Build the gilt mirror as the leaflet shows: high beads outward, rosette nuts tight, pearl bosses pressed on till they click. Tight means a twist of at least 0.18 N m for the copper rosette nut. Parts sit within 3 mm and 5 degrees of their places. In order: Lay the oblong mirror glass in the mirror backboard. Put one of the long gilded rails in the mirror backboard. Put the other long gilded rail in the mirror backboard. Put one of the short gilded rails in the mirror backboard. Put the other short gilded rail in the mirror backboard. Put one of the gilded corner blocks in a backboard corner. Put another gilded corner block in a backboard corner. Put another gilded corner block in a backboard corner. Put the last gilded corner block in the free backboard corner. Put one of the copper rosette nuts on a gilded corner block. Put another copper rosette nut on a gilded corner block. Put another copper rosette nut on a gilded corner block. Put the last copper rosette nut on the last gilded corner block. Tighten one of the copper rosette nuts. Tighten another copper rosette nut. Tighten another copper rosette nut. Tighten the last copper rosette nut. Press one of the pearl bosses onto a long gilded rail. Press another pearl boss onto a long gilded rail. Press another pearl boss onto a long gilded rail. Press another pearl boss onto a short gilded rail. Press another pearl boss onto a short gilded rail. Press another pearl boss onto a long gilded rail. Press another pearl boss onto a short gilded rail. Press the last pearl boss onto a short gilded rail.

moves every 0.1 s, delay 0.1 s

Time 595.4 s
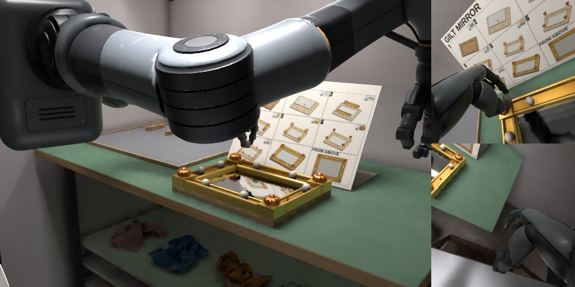C514 R573538399467591475572542555028t517516608i527577609m506544574r487540566e498510355 L524569541502600502449503414005t517469623i525439624m506455564r486457556e427537558

L519500451
L517500450500501500500
L516500450e528497471
L516499449500501499500e527493471
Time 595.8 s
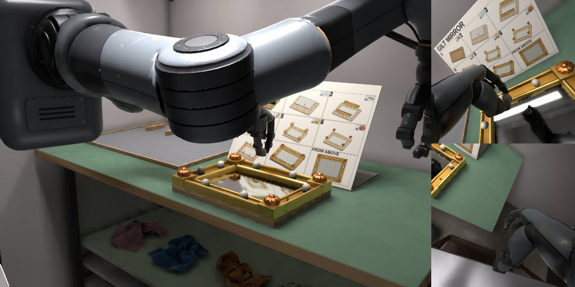C514 R573538399467591475572542555028t517516608i527577609m506544574r487540566e498510355 L532569518502600503448503415005t517469623i525439624m506455564r486457556e441538546

L514499449e528484473
L511500452500501500500e526477478
L506500471e516483487
L502499491499501500500
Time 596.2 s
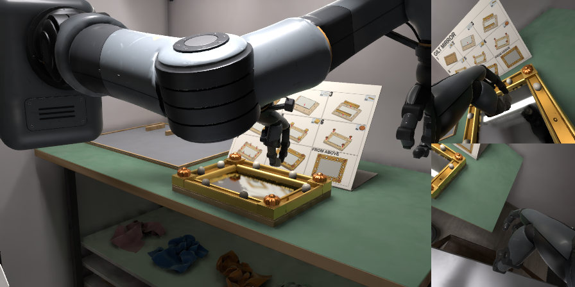C514 R573538399467591475572542555028t517516608i527577609m506544574r487540566e498510355 L538569497502600503447504415005t517469623i525439624m506455564r486457556e453531534

hold
hold
hold
hold
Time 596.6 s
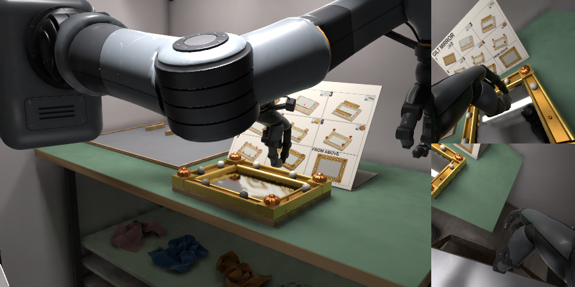C514 R573538399467591475572542555028t517516608i527577609m506544574r487540566e498510355 L538569497502600502447503416005t517469623i525439624m506455564r486457556e454529533

L504501477e512488487
L508502456500501500500e522476473
L508508453e519483467
L505517462e512493470
